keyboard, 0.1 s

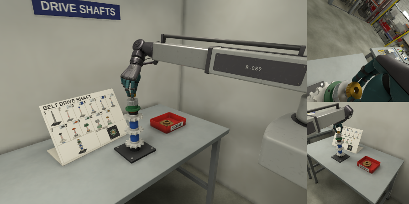R -102 244 831, -11 99 2, -30 -1 -95, 28, tips 14 24 122, 24 67 123, 6 67 123, -8 29 64, -17 31 56. Base. Camera 560, 0 33 94, 100 1 0

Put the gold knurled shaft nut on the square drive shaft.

> f1 q4 x15
